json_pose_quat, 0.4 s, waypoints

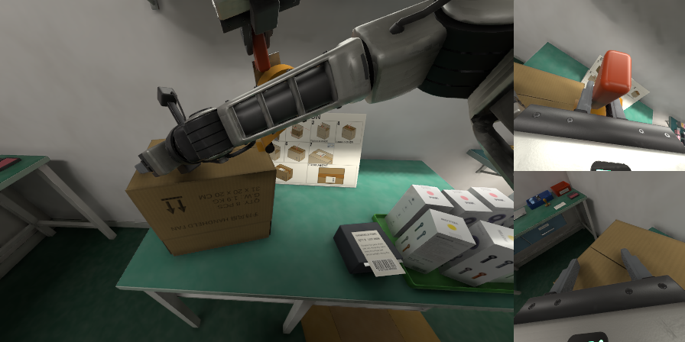R 437 218 303, 44 74 -51, 86 -51 0, 76. L 510 -1 506, 78 -3 -63, 19 -94 28, 22. Base. Head 0 40. Camera 124 -1 527, 77 0 -64, 0 -100 0
{"right": {"position": [0.437, 0.218, 0.303], "rotation": [0.244, -0.755, -0.430, -0.431], "gripper": 0.076}, "left": {"position": [0.510, -0.001, 0.506], "rotation": [0.085, 0.890, 0.147, 0.423], "gripper": 0.022}, "base": [0.000, 0.000, 0.000], "head": [0.001, 0.700]}

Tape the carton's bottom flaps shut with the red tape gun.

{"right": {"position": [0.436, 0.218, 0.292], "rotation": [0.238, -0.760, -0.434, -0.421]}, "left": {"position": [0.501, 0.049, 0.505], "rotation": [0.097, 0.888, 0.156, 0.421], "gripper": 0.000}}
